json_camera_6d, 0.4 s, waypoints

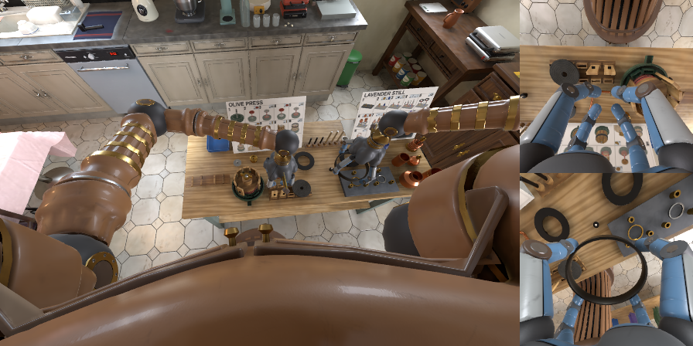R 417 -34 809, 0 42 91, 37 84 -39, 140, tips 0 -79 180, 79 0 179, 0 80 179, -80 0 179. L 80 25 811, 0 42 91, -62 71 -33, 34, tips 0 27 179, 27 0 179, 0 -27 179, -27 0 179. Base. Camera 1742, 0 -42 -91
{"right": {"position": [0.417, -0.034, 0.809], "rotation": [0.928, -0.338, 0.154, 0.371, 0.842, -0.392], "gripper": 0.140, "thumb": [0.000, -0.079, 0.180], "index": [0.079, 0.000, 0.179], "middle": [0.000, 0.080, 0.179], "ring": [-0.080, 0.000, 0.179]}, "left": {"position": [0.080, 0.025, 0.811], "rotation": [0.786, 0.562, -0.258, -0.619, 0.712, -0.333], "gripper": 0.034, "thumb": [0.000, 0.027, 0.179], "index": [0.027, 0.000, 0.179], "middle": [0.000, -0.027, 0.179], "ring": [-0.027, 0.000, 0.179]}, "base": [0.000, 0.000, 0.000]}

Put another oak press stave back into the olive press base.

{"right": {"position": [0.417, -0.034, 0.808], "rotation": [0.928, -0.338, 0.154, 0.372, 0.842, -0.392], "gripper": 0.125, "thumb": [-0.001, -0.061, 0.179], "index": [0.045, 0.003, 0.175], "middle": [-0.002, 0.043, 0.174], "ring": [-0.042, 0.004, 0.174]}, "left": {"position": [0.120, 0.075, 0.861], "rotation": [0.780, 0.566, -0.267, -0.626, 0.708, -0.327], "gripper": 0.034, "thumb": [0.000, 0.027, 0.179], "index": [0.027, 0.000, 0.179], "middle": [0.000, -0.027, 0.179], "ring": [-0.027, 0.000, 0.179]}, "base": [0.000, 0.000, 0.000]}
